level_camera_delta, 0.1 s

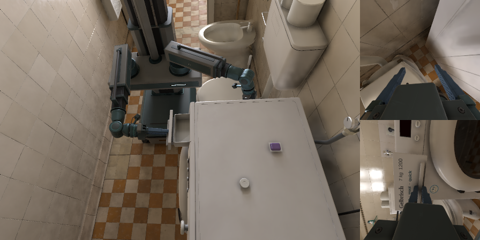R -168 872 451, 98 18 -3, -18 98 1, 10. L 298 1060 687, 22 97 -14, -53 0 -85, 80. Camera 1638, -10 86 51, 99 12 0

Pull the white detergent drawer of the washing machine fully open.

R471498501500501499490 L500500500500500500500
